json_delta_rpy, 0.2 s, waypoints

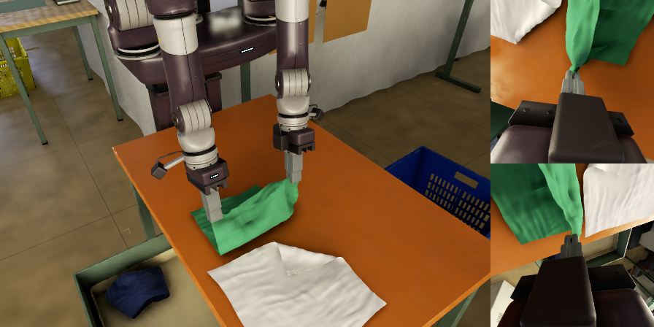R 463 -221 892, 28 -2 -96, 96 -1 28, 2. L 461 -5 893, 25 -12 -96, -97 -2 -25, 2. Base. Camera 992 -461 1481, -67 41 -62, 54 84 -3

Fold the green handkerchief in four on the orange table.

{"right": {"position": {"x": -26.0, "y": 0.1, "z": -19.7}, "rotation": {"roll": -0.5, "pitch": -8.5, "yaw": 0.0}, "grip": 0.03}, "left": {"position": {"x": -25.6, "y": -0.1, "z": -18.5}, "rotation": {"roll": -4.4, "pitch": -7.6, "yaw": 0.3}, "grip": 0.03}, "base": {"forward": 0.3, "left": 0.1, "turn_left": 0.0}}
